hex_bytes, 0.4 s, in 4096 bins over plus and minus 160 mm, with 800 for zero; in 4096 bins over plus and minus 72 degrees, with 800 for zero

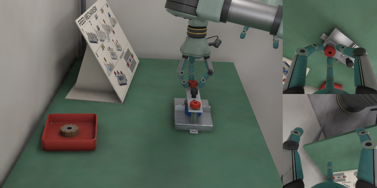R 458 432 1564, 0 100 0, -77 0 -63, 142, tips 0 -82 147, 71 41 147, -71 41 147. L 181 519 1337, 0 100 0, 89 0 -45, 37, tips 0 27 146, 23 -13 146, -23 -13 146. Base. Camera 605, 1 39 92, 100 -3 0

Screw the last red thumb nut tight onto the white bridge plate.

8008008008008008000008008008008008008008008008007F68048048067FC2AFBC4800800800800800800800800800800800800
